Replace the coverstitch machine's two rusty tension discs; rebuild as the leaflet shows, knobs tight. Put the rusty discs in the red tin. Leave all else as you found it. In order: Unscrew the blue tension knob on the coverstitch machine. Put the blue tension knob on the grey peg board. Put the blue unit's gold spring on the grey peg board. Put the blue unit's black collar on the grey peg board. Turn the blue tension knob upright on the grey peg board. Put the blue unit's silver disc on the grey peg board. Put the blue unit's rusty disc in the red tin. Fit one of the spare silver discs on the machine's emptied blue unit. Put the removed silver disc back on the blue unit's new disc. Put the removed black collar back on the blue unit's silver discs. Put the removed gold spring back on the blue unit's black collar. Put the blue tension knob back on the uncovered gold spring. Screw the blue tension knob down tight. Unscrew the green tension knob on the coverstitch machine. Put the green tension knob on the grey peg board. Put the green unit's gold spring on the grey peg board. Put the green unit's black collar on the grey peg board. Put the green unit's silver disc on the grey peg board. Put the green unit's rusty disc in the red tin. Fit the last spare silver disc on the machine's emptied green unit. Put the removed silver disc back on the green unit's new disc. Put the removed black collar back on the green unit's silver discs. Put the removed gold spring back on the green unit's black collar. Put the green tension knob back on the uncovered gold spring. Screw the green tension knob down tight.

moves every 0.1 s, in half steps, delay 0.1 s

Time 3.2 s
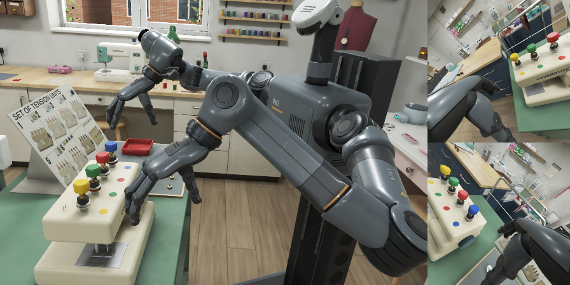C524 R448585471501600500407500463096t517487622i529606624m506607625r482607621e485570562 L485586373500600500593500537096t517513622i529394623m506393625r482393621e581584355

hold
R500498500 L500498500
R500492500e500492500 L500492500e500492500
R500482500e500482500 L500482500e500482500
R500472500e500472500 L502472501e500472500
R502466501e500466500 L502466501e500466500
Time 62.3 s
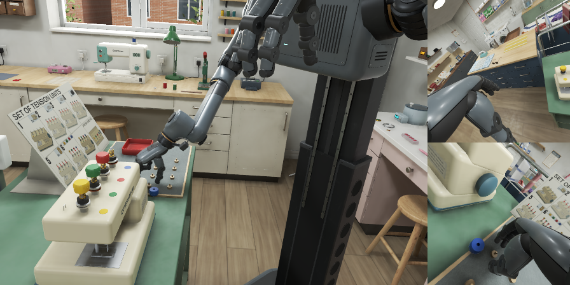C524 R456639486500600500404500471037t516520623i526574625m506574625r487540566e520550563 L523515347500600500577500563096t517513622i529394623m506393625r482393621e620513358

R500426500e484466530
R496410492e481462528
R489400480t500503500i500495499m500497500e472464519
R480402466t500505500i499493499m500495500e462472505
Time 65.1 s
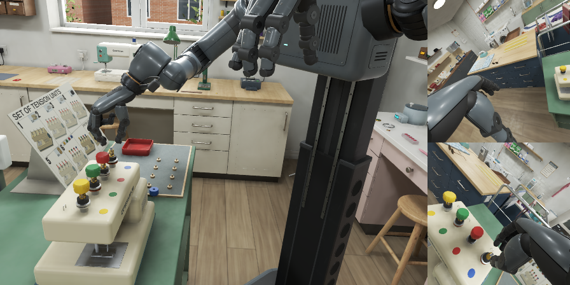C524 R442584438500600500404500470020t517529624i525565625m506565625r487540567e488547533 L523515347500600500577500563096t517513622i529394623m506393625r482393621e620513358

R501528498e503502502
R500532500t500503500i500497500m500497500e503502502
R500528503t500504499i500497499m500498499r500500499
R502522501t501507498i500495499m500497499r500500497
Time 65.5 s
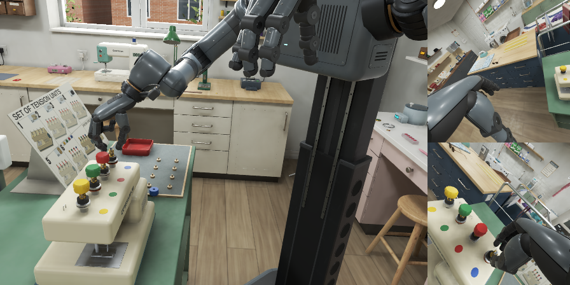C524 R442590438500600500404500470017t517530624i525564625m506564625r487540567e489548533 L523515347500600500577500563096t517513622i529394623m506393625r482393621e620513358

Rt500501500i500498500m500499500r500500501
Rt500503500i500498500m500498500r500500499 L500500500
Rt500503499i500498499r500500497
R500500500t500502500i500496500m500496500r500500501
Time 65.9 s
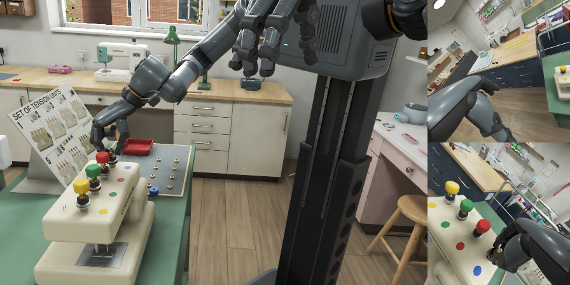C524 R442592438500600500404500470009t517535623i525560624m506561624r487540565e490548533 L523515347500600500577500563096t517513622i529394623m506393625r482393621e620513358

Rt500502501m500496501r500500502
Ri500497500
Rt500498500i500495500m500501500
Rt500502499i500499500m500499499
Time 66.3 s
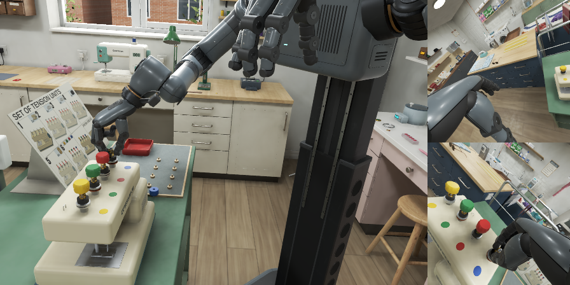C524 R442592438500600500404500470006t517535624i524557625m506558625r487540567e490548533 L523515347500600500577500563096t517513622i529394623m506393625r482393621e620513358

Rt501507498i500498499m500497498r500500498
Rt501506498i500500499m500497499r500500497
Rt500504499
Ri500498499r500500497
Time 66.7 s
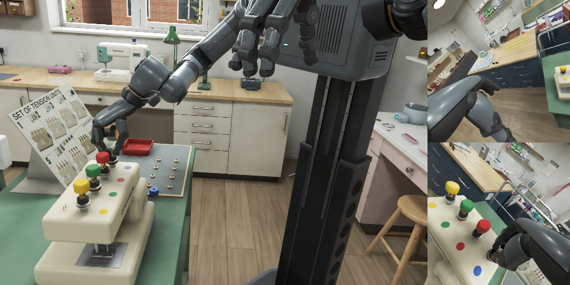C524 R442592438500600500404500470005t517536623i524557624m506558624r487540564e490548533 L523515347500600500577500563096t517513622i529394623m506393625r482393621e620513358

Rr500500497
hold
R500492500t500504499r500501498
R500478500
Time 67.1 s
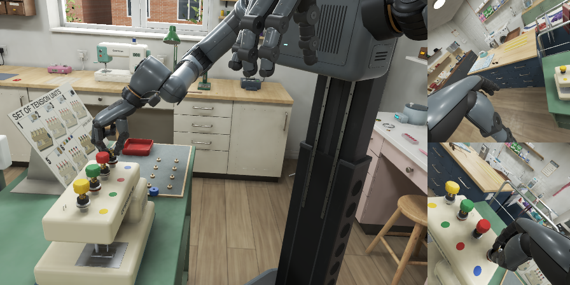C524 R442592438500600500404500470005t517536623i524557624m506558624r487540561e490548533 L523515347500600500577500563096t517513622i529394623m506393625r482393621e620513358

R500462500r500501499
R500450500
R500446514t501505499m500497499r500500499
R499450536
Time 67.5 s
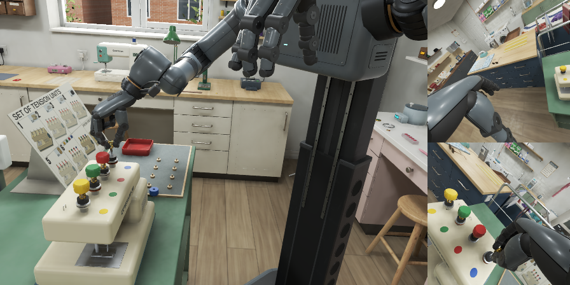C524 R442584438500600500404500470005t517536623i524557624m506558624r487542560e488546534 L523515347500600500577500563096t517513622i529394623m506393625r482393621e620513358

R499468565
R499490589i500497500e519474584
R502512602r500501499e533470596
R510534602i500497499e545474592
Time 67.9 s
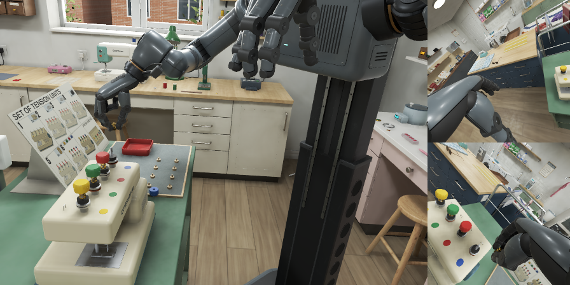C524 R442579453500600500404500470004t517536623i524557625m506558624r487541559e492541550 L523515347500600500577500563096t517513622i529394623m506393625r482393621e620513358

R516554589e552480580
R522568576e553486564
R524576570e554490555
R525580569e554492548
